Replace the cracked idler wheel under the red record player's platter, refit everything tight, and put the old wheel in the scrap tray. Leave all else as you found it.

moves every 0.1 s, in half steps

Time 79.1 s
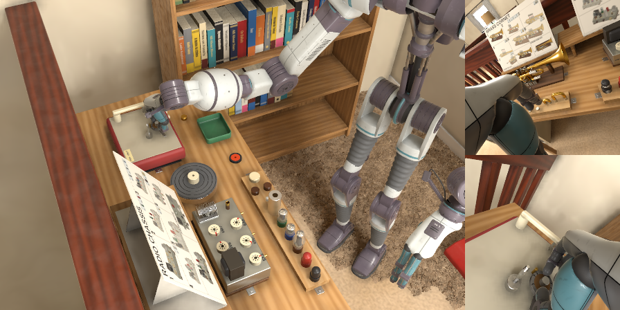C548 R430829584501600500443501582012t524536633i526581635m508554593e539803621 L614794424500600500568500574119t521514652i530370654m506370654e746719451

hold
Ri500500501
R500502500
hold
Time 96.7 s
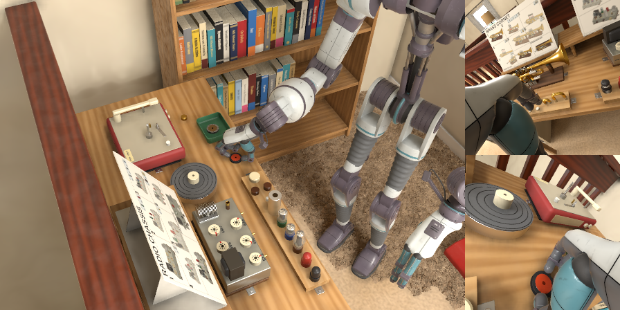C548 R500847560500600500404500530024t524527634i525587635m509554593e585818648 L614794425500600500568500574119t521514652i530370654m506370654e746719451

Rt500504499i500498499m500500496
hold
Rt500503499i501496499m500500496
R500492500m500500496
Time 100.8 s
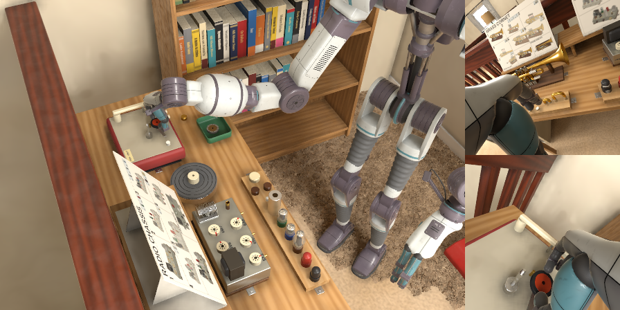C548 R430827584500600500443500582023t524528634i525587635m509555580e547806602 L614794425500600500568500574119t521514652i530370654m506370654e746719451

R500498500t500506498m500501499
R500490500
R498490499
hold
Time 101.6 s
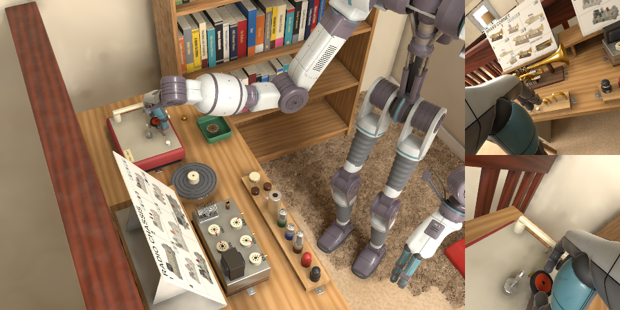C548 R429825584500600500443501582023t524528633i525587636m509556579e546806602 L614794424500600500568500574119t521514652i530370654m506370654e746719451

R499512497
R500512500
R500510500
hold
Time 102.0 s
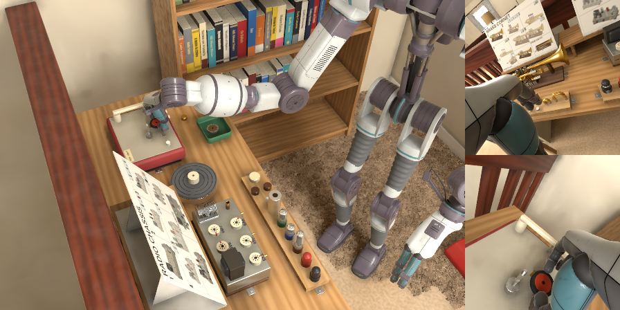C548 R429826583500600500443500582023t524528633i525587635m509556579e547806602 L614794424500600500568500574119t521514652i530370654m506370654e746719451

hold
hold
R500498500
R500490500
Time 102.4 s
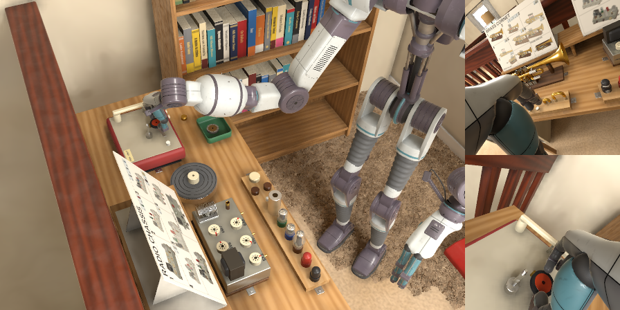C548 R429826583500600500443500582023t525528633i525587635m509556579e547806602 L614794425500600500568500574119t521514652i530370654m506370654e746719451

hold
R500494500
hold
hold
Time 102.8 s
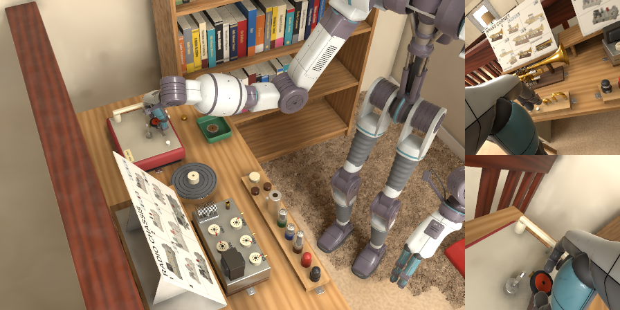C548 R429825583500600500443501582023t524528633i525587636m509556579e546806602 L614794425500600500568500574119t521514652i530370654m506370654e746719451

R501504503
R503508505
R503512505
R502512501
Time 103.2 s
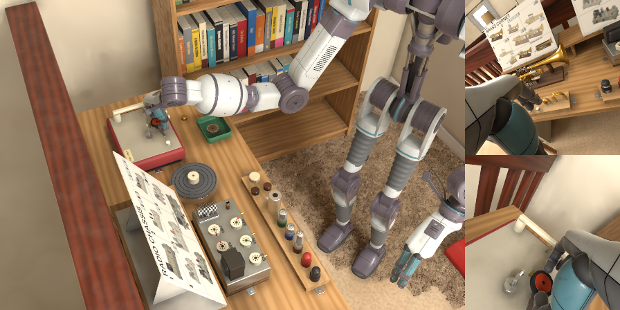C548 R430826584500600500443501582023t524528633i525587636m509556579e547806602 L614794425500600500568500574119t521514652i530370654m506370654e746719451

hold
hold
hold
R502508501
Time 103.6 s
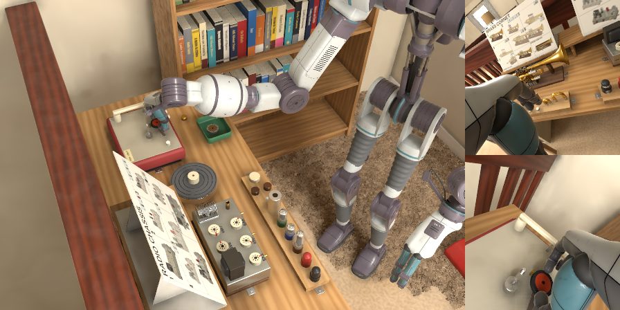C548 R430827584500600500443501582023t525529633i525587636m509556579e547806602 L614794425500600500568500574119t521514652i530370654m506370654e746719451

R500514500
R500518500
R502516501
hold
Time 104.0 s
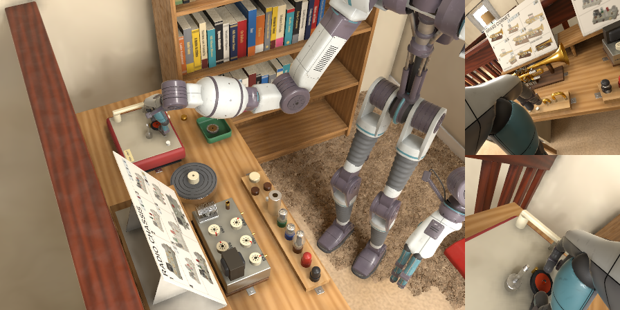C548 R430830584500600500443501582023t525529633i525587636m509556579e548807602 L614794425500600500568500574119t521514652i530370654m506370654e746719451

hold
hold
Rt499503499i500497499
Rt499500500i500499500
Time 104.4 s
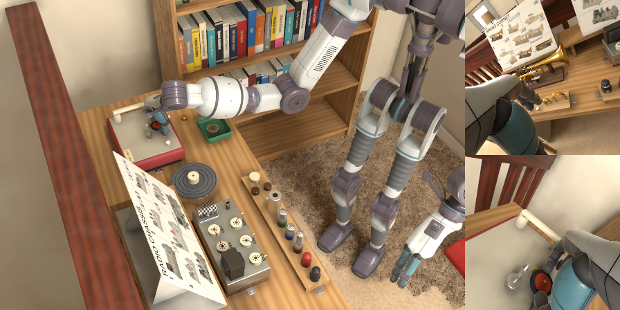C548 R430830584500600500443501582023t525529633i525587636m509556579e548807602 L614794424500600500568500574119t521514652i530370654m506370654e746719451

Rt500499500i500501500
R500502500
Rt500498500i500501500
Rt500498500i500502500
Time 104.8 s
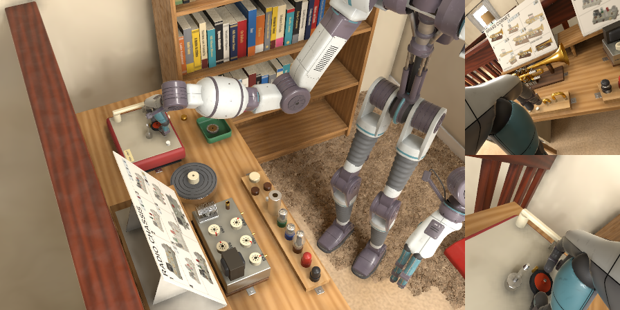C548 R430831584501600500443501582025t524527633i525588636m509556579e548807603 L614794425500600500568500574119t521514652i530370654m506370654e746719451

Rt500495502i499506500m500500501
Rt499494505i498507504m500499506
Rt499496504m500500507
Ri499501502m500500507
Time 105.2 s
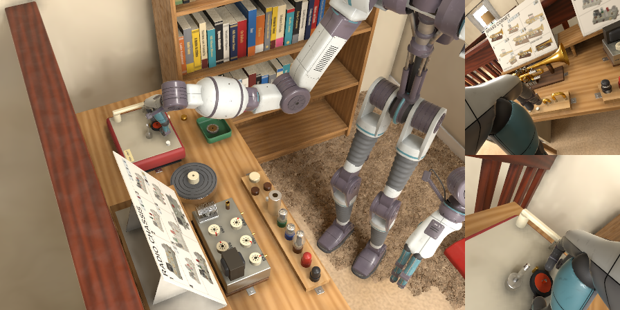C548 R430831584500600500443501582034t524521637i523596639m509555584e548807602 L614794425500600500568500574119t521514652i530370654m506370654e746719451

R500494500m500500507
R500484500m500499506
R501470498m500499504
R503460499
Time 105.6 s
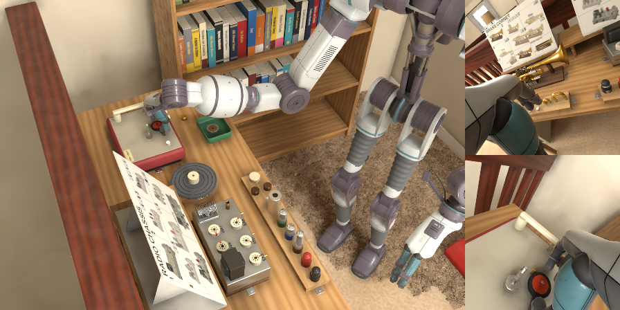C548 R430828584500600500443501582034t524521638i523595639m509555591e548806602 L614794425500600500568500574119t521514652i530370654m506370654e746719451

R510458482m500500501e492494493
R523466457e500496481
R533480433e510498465
R539490422e518500458
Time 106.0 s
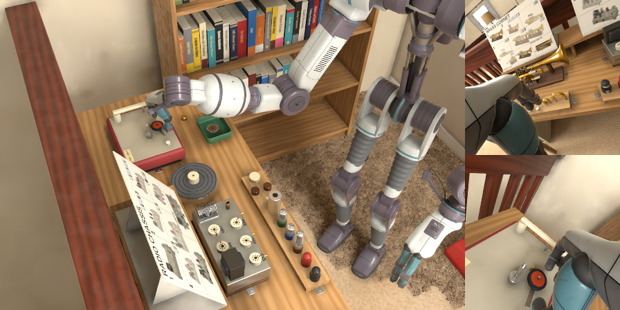C548 R434820576500600499443500582033t523521638i523595639m509555593e548806598 L614794425500600500568500574119t521514652i530370654m506370654e746719451

R537498426e520500460
R530500442e515500469
R518500464
R508500484
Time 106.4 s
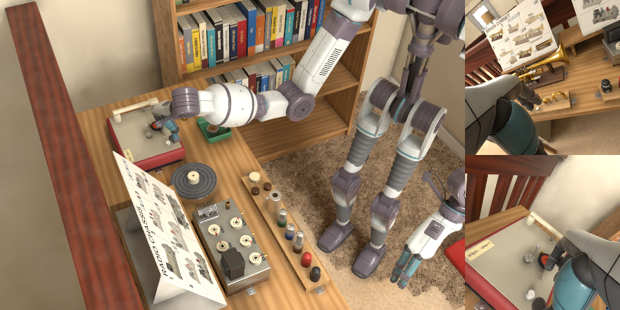C548 R441820564500600500443500582033t523521638i523595639m509555593e551806592 L614794424500600500568500574119t521514652i530370654m506370654e746719451

R501500496
hold
hold
hold
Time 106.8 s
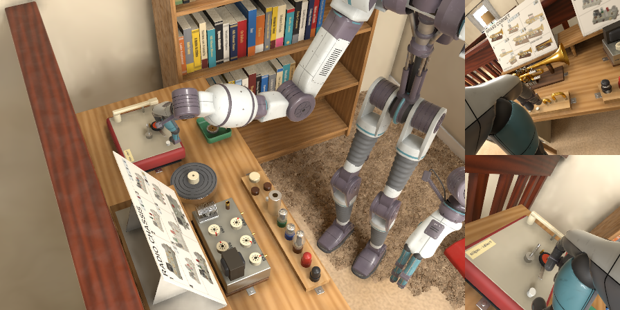C548 R441820563501600500443501582033t523521638i523595639m509555593e551806591 L614794425500600500568500574119t521514652i530370654m506370654e746719451

R500510500t501502497i501498497
R502520501t500505496i501495496
R503526499t500508496i501492497
R501522498t500510498i501490499
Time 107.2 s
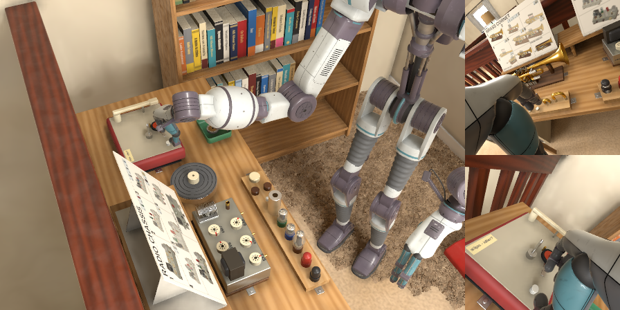C548 R441824563501600500443501582023t524528634i525588635m509555593e552806591 L614794425500600500568500574119t521514652i530370654m506370654e746719451

R500522500i501495499
R502524501i501495500
R502524501t501500500
R500524500t500499500
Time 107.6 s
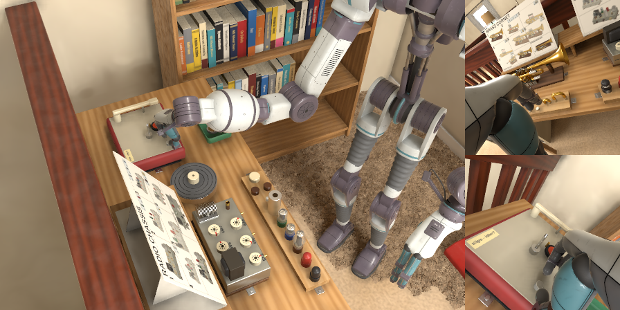C548 R441829563501600500443501582015t524533633i526582635m509555593e554807592 L614794425500600500568500574119t521514652i530370654m506370654e746719451

R500524500t500502500
R500522500t500500499i500498499
R500514500t500501500i500499500
Ri500499500
